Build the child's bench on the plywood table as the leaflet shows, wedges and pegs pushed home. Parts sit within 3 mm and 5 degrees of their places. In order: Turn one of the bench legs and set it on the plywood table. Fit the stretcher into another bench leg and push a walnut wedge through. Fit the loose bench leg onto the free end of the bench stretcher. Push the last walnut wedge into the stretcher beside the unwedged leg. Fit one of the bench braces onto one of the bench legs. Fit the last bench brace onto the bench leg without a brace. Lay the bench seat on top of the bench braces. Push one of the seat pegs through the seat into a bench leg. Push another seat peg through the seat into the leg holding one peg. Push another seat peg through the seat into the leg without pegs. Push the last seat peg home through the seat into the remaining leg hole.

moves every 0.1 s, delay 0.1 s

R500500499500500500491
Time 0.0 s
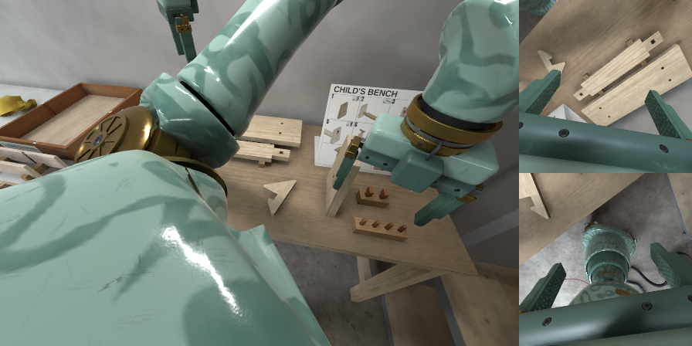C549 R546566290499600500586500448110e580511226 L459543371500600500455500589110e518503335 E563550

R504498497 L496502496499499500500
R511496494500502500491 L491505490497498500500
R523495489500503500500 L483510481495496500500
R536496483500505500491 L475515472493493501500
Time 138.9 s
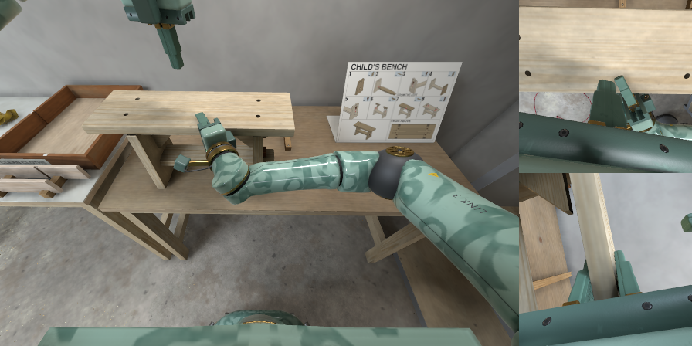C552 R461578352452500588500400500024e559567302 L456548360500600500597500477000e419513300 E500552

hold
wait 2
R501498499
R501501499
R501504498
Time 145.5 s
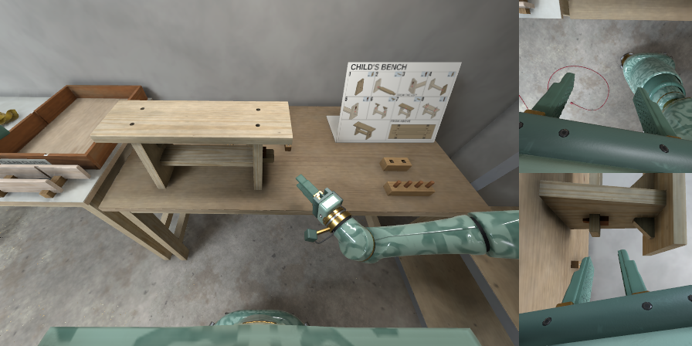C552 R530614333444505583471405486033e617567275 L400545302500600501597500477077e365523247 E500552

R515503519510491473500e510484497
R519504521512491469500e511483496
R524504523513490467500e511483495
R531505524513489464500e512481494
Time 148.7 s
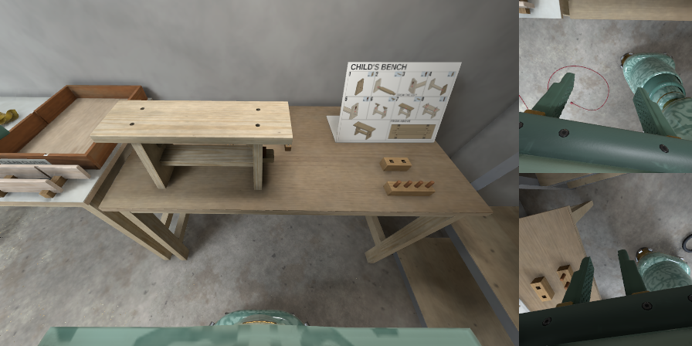C552 R675586297500600500500500400033e639537234 L400545302500600501597500477077e365523247 E500552

hold
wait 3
R500501501
hold
R499500500
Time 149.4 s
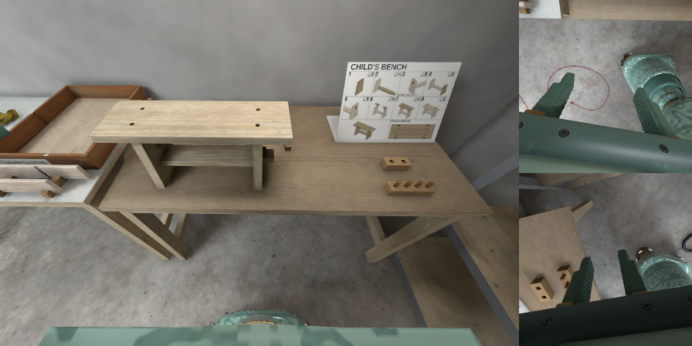C552 R675587297500600500500500400033e639537235 L400545302500600501597500477077e365523247 E500552

hold
hold
R500509500
R500520500
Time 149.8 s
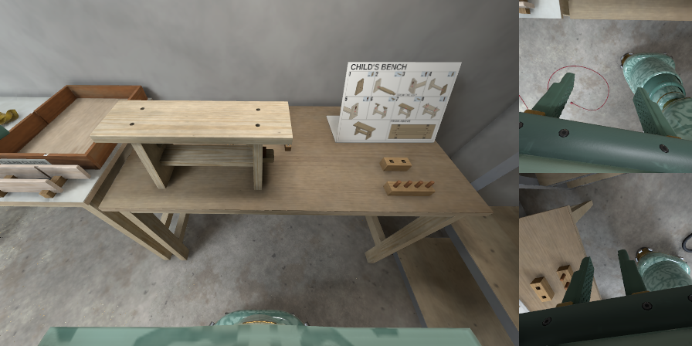C552 R675589297500600500500500400033e639537235 L400545302500600501597500477077e365523247 E500552

R501534500
R501546500
R501551500
R500549500
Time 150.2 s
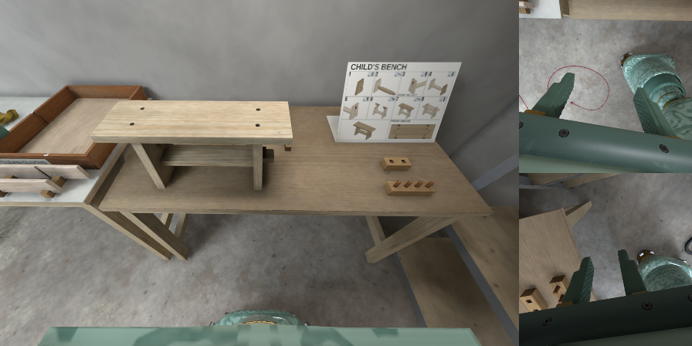C552 R675607297500600499500499400033e639538236 L400545302500600501597500477077e365523247 E500552

R500538500501500499500
R500525500
R500513499
hold
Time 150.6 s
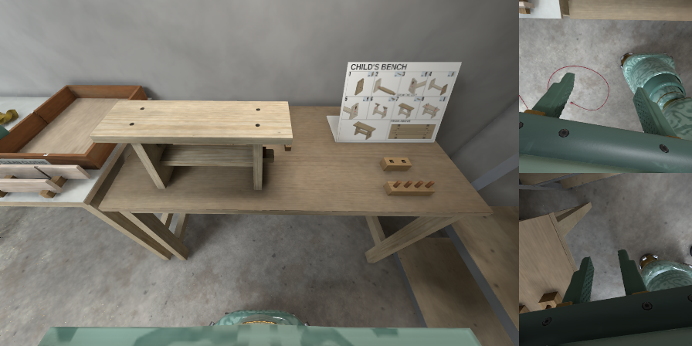C552 R675619297500600500500500400033e638540239 L400545302500600501597500477077e365523247 E500552

hold
hold
B501501500
B504505500
L499500500 B508511500
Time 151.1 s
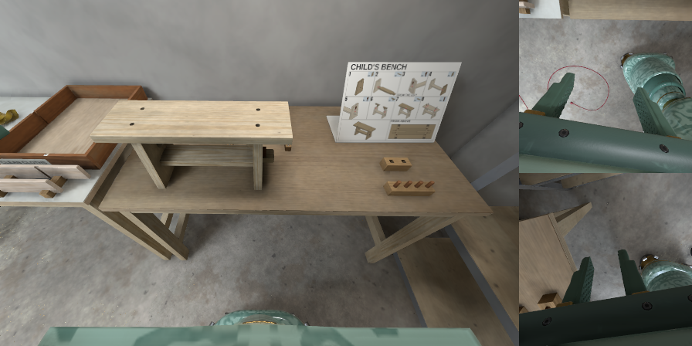C552 R675620297500600500500500400033e638540240 L400544302500600501597500477077e364523248 E500552

R499499501 B513518500
B517523500
B521528500
B523532500
